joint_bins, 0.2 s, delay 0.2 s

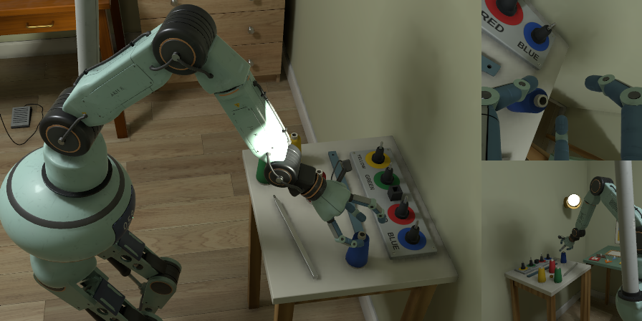R joints 1 32 110 -1 -24 61, 643 -13 135, 80 -1 -60, 29 -87 40, 66, tips 0 -41 146, 35 20 147, -35 20 147. Torso joints 251. Base. Camera 537 -908 1198, -14 69 -71, 98 21 0

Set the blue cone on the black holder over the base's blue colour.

128 133 127 128 124 128 118 128 128 128 128 128 128 128 128 128 128 128 128 128
